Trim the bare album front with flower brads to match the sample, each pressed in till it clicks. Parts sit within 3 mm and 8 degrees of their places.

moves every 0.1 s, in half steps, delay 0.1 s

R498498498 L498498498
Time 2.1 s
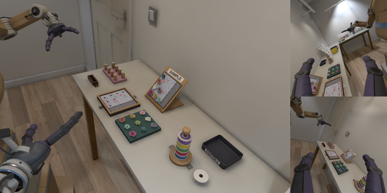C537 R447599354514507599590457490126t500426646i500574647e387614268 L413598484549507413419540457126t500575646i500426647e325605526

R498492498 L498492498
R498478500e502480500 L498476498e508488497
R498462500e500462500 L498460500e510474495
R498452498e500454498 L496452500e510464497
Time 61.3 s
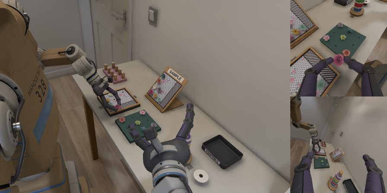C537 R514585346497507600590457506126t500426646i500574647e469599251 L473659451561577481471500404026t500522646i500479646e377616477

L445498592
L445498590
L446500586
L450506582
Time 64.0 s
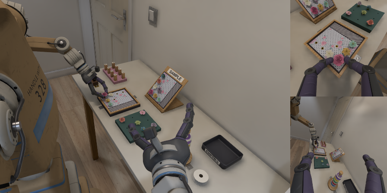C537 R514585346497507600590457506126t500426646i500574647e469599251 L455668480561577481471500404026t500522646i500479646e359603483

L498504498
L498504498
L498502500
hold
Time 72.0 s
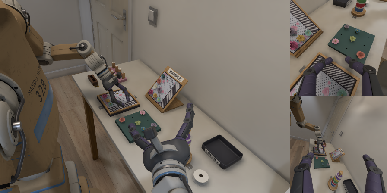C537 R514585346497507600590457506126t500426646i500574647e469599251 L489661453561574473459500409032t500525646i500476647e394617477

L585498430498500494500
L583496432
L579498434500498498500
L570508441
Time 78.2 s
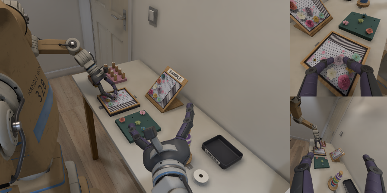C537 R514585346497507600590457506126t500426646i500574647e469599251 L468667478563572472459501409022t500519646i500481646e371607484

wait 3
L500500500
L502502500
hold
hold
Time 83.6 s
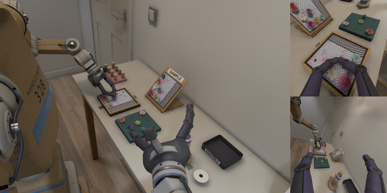C537 R514585346497507600590457506126t500426646i500574647e469599251 L468667478565571472459501409000t500504645i500495646e371608484

hold
L496508500t500477486i500535476
L498500500t500491494i500517489
L500498500t500509500i500495499
L498496500t500515501i500486500
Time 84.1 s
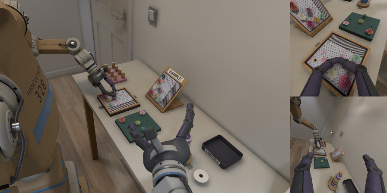C537 R514585346497507600590457506126t500426646i500574647e470599251 L468667478564572472459500409000t500506644i500494645e372607485

L498498498
L498500498i500489502
L498506498
L498508500
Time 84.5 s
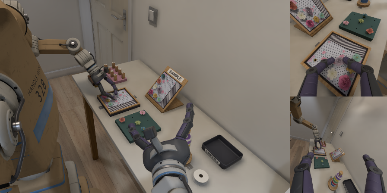C537 R514585346497507600590457506126t500426646i500574647e469599251 L468667478563572472459501409022t500519646i500481646e372608484

L498504500
hold
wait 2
Lt500495500i500505500
hold
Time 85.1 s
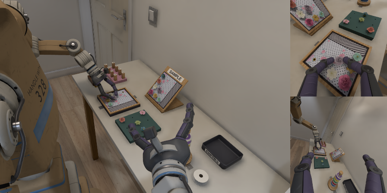C537 R514585346497507600590457506126t500426646i500574647e469599251 L468668478563572472459501409022t500519646i500481647e372608484

Li500505500
Li500506500
Lt500497499i500504498
Li500504498
Lt500495499i500505498
hold
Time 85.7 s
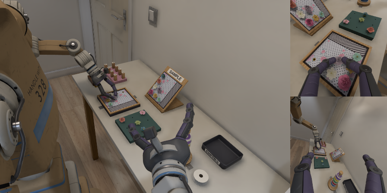C537 R514585346497507600590457506126t500426646i500574647e469599251 L468668478563572472459501409013t500515646i500486646e372608484

L500498500500504498500t500496499
L500496500500512498500
L500496500500516500500
L500496502500518500500
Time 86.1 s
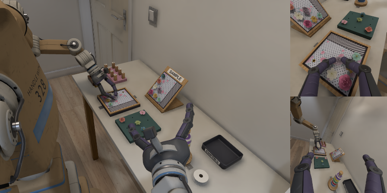C537 R514585346497507600590457506126t500426646i500574647e469599251 L468668478562572468453501412011t500514646i500486647e374607486

L498494502500514500500
L498496500500508500500
hold
hold
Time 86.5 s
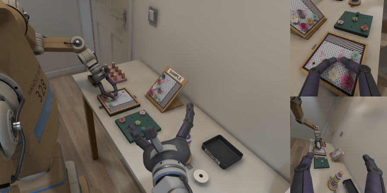C537 R514585346497507600590457506126t500426646i500574647e469599251 L468668478559572463447501415009t500513646i500487646e376606488

hold
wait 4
L500480494t500499500i500502500
L503462484500498500500t500501500i500501500
L511464457500490502500t500506500i500494500
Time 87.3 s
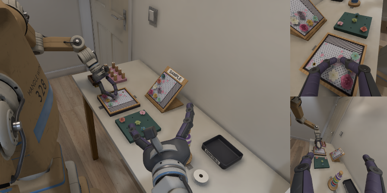C537 R514585346497507600590457506126t500426646i500574647e469599251 L469664477560572464447501415007t500512645i500489646e375605488

L519478430502482502500t500515500i500485500
L524488418502472504500
L524494420502466504500
L520498424502464504500
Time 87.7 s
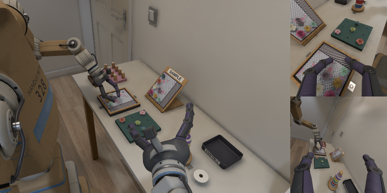C537 R514585346497507600590457506126t500426646i500574647e469599251 L474661461563574477465501406034t500526646i500476646e375613480

L521498426502462504500
L522496422502462502500
L524498420502464502500e515548411
L522508424502474502500e510534425
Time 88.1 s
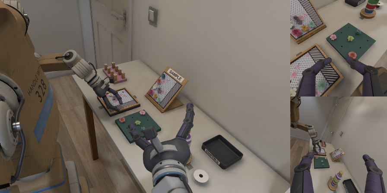C537 R514585346497507600590457506126t500426646i500574647e469599251 L479661445565576496492501400036t500527645i500474646e378624463

L515522437502486502500e511518455
L505534464502494502500e507506485
L498538494502498500500
L496530504
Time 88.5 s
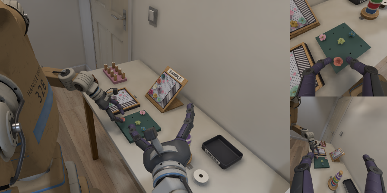C537 R514585346497507600590457506126t500426646i500574647e469599251 L482668436564577500498502400036t500527645i500474646e380626457

L498516502
hold
hold
hold
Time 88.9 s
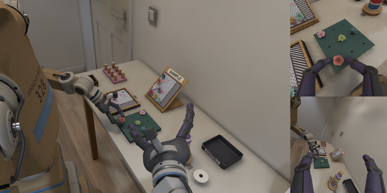C537 R514585346497507600590457506126t500426646i500574647e469599251 L482670436564577501498502400036t500527645i500474646e380626457

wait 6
L496498502
hold
L498498502
hold
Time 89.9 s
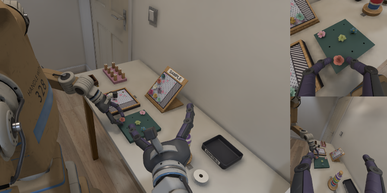C537 R514585346497507600590457506126t500426646i500574647e469599251 L482670436564577501498502400036t500527645i500474646e379626457

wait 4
Lt500496500i500504500
L496498498
hold
Lt500496501i500504501
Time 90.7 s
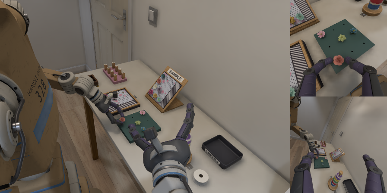C537 R514585346497507600590457506126t500426646i500574647e469599251 L482670436564577501498502400030t500523645i500477646e379626457

Lt500499500i500503500
Lt500498500i500504499
Li500503499
Lt500497499i500504499
Li500503499
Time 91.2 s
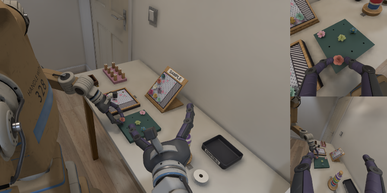C537 R514585346497507600590457506126t500426646i500574647e469599251 L482670436564577501498502400026t500522646i500480646e379626457

Lt500497499
hold
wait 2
L498494500
L498492500
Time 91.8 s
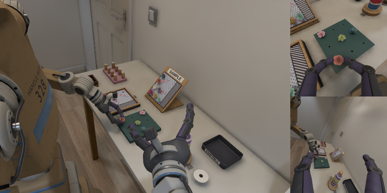C537 R514585346497507600590457506126t500426646i500574647e469599251 L482670436564577501498502400025t500522646i500480646e379626457

L498490500
L498490502
L498488502
L498488500
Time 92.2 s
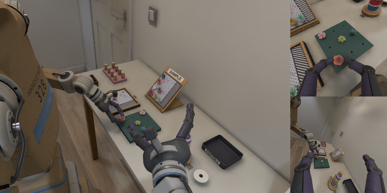C537 R514585346497507600590457506126t500426646i500574647e469599251 L482668436564577501498502400025t500522646i500480646e379626457

L498490500
hold
hold
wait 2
L496478502
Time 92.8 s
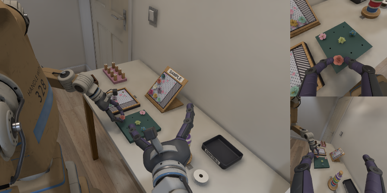C537 R514585346497507600590457506126t500426646i500574647e469599251 L482667436564577501498502400025t500522646i500480646e380626457

L495458512
L491458541e497504486
L485472571e502502498
L477488594e502492528
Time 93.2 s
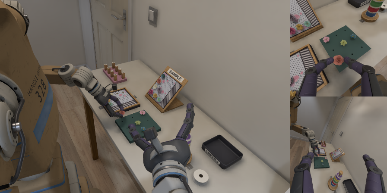C537 R514585346497507600590457506126t500426646i500574647e469599251 L481660442565576501499502400025t500521646i500480646e379627456

L474498606
L474500606
L476498608
L476498606
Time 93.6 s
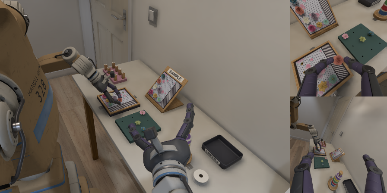C537 R514585346497507600590457506126t500426646i500574647e469599251 L476659464565576501499502400025t500521646i500480646e376621468

L476500606
L479508594
L482518580
L487526547
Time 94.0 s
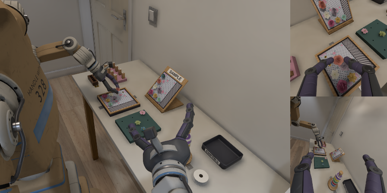C537 R514585346497507600590457506126t500426646i500574647e469599251 L471661486564577500498502400025t500521646i500480646e372615476

L493528519
L498522502
L498514498
L498504498
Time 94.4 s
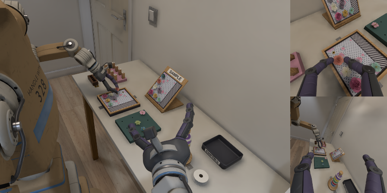C537 R514585346497507600590457506126t500426646i500574647e469599251 L470667490564577500498502400025t500521646i500480646e372616475

hold
hold
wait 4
L500498500
L500500498
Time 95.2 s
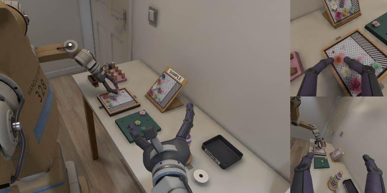C537 R514585346497507600590457506126t500426646i500574647e469599251 L470667490564577501498502400025t500521646i500480646e372616475

L500502498
L498504500
L498504500
L498504498
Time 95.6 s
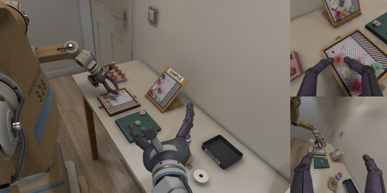C537 R514585346497507600590457506126t500426646i500574647e469599251 L470668490564577500498502400025t500521646i500480646e372616474

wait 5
Lt500499500i500501500
Lt500501500i500501500
Lt500502500i500498500
Lt500503500i500497500
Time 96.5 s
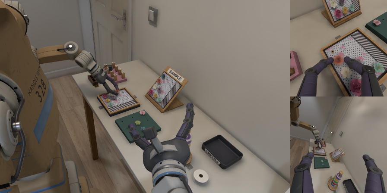C537 R514585346497507600590457506126t500426646i500574647e469599251 L470669490564577501498502400027t500523646i500479646e372616474

hold
Lt500501500
L498494500i500498500
L498490500
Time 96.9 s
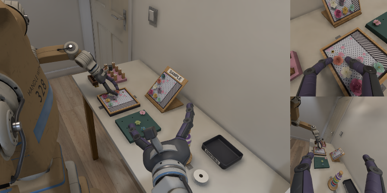C537 R514585346497507600590457506126t500426646i500574647e469599251 L470669490564577501498502400031t500525646i500477646e372616474

L498486500t500501500
L500484500
L500488500
L498494500
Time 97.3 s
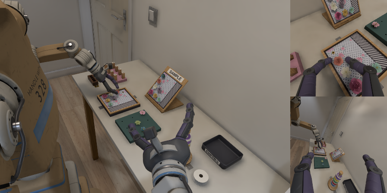C537 R514585346497507600590457506126t500426646i500574647e469599251 L470666490564577501499502400033t500525646i500476646e372616475

hold
hold
L498508500498504496500
L498516502495508492500t500496499i500506499
L498510502498508494500t500500501i500500501
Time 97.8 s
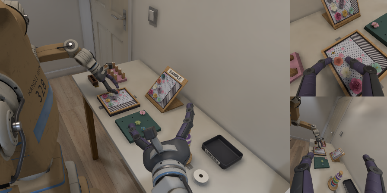C537 R514585346497507600590457506126t500426646i500574647e469599251 L470668490566576498496501400033t500525646i500476646e372616475

Lt500496499i500506499
Lt500501501i500498501
hold
Lt500496500i500504500
Lt500495500i500505500
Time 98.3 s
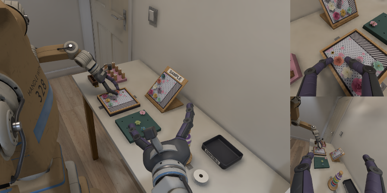C537 R514585346497507600590457506126t500426646i500574647e469599251 L470668490567574496494500400029t500523646i500478647e372616475

Lt500495500
Lt500495500i500505500
Lt500495500i500505500
Lt500499500i500502500
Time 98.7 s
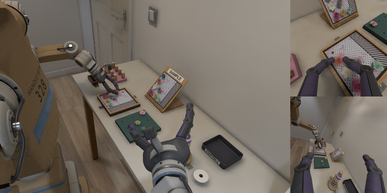C537 R514585346497507600590457506126t500426646i500574647e469599251 L470668490567574496494500400018t500517646i500483647e372616475

Lt500498499i500505498
hold
Lt500496499i500506498
Lt500496499
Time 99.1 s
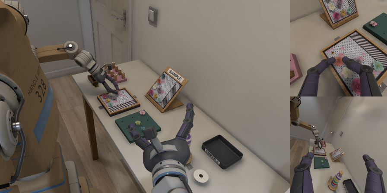C537 R514585346497507600590457506126t500426646i500574647e469599251 L471668490567574496494500400016t500517646i500485646e372616475

Li500504499
hold
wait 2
L498498498500490500500
L498498498500480500500
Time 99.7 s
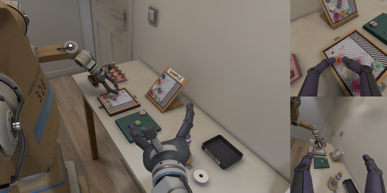C537 R514585346497507600590457506126t500426646i500574647e469599251 L470668490567574497495500400016t500517646i500484646e371616474

L498500496500478500500
L498500498500480500500
L498498498500486500500
hold
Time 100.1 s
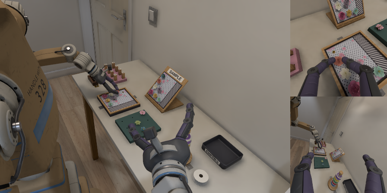C537 R514585346497507600590457506126t500426646i500574647e469599251 L470668490566574507510500400015t500516646i500484646e370619469

hold
Lt500498499
Lt500499500i500501500
Lt500501500i500499500
Lt500503500i500497500
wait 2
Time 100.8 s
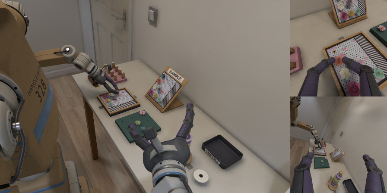C537 R514585346497507600590457506126t500426646i500574647e469599251 L470668490566574508511500401019t500518646i500483647e370619469

hold
L498494500
L498488500
L498486500
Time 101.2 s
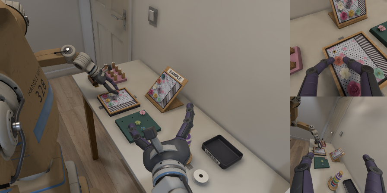C537 R514585346497507600590457506126t500426646i500574647e469599251 L470668490566575508511500401021t500519646i500482647e370619469

L500488500
L500492500
hold
L498496500
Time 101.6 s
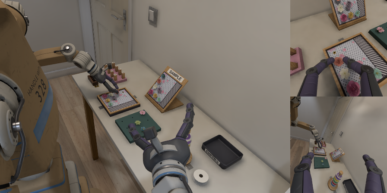C537 R514585346497507600590457506126t500426646i500574647e469599251 L470666490566574508511500401021t500519646i500482647e370619470

hold
Lt500495500i500505500
L498496500
L498494500t500495500i500505500
L498492500t500495500i500505500
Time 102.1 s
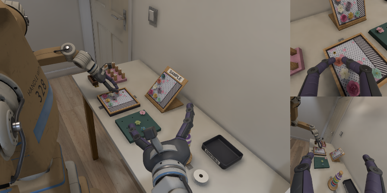C537 R514585346497507600590457506126t500426646i500574647e469599251 L470666490566574508511500401012t500514646i500486647e370618470

L498492500t500495500i500505500
L498494500t500495500i500505500
Lt500495500i500505500
L498496500t500495500i500505500
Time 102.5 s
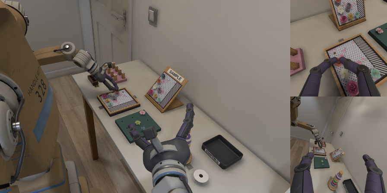C537 R514585346497507600590457506126t500426646i500574647e469599251 L470665490566574508511500401001t500509646i500491647e370618470

Lt500498500i500503500
L498498500t500493497i500511495
L498500498t500483491i500525486
L498502498t500480489i500529482
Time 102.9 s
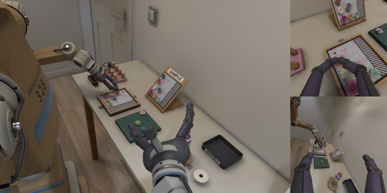C537 R514585346497507600590457506126t500426646i500574647e469599251 L470665490566574508511500401000t500506646i500494646e370618470

L498504500t500487494i500519490
L498508500t500495498i500509496
L496510498t500500499i500503498
L492514499
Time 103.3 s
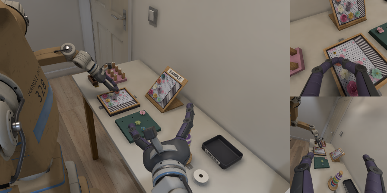C537 R514585346497507600590457506126t500426646i500574647e469599251 L470666490567574508511500401000t500505645i500493646e370619470

L492520499t500490494i500518491
L490520499t500480488i500531480
Lt500474484i500537473
hold
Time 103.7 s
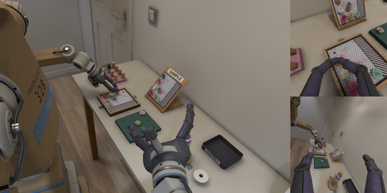C537 R514585346497507600590457506126t500426646i500574647e469599251 L470667490568573508511500401000t500505644i500495645e369619469

Li500536474
L492516501t500475485i500536475
L494508500t500484491i500526484
L496500500t500502499i500503497
L498496500t500515502i500486501
Lt500516502i500484502
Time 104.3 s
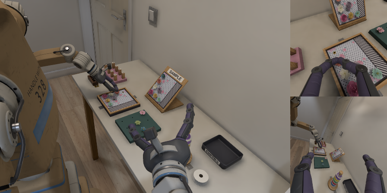C537 R514585346497507600590457506126t500426646i500574647e470600251 L470667490567574508511500401000t500506644i500494645e370619470

Li500486502
L498500498
L498506500t500502500
L498508500
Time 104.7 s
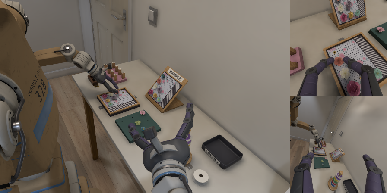C537 R514585346497507600590457506126t500426646i500574647e469599251 L470667490566574508511500401025t500521646i500480646e370619469

L498504500
hold
hold
Lt500495500i500505500
hold
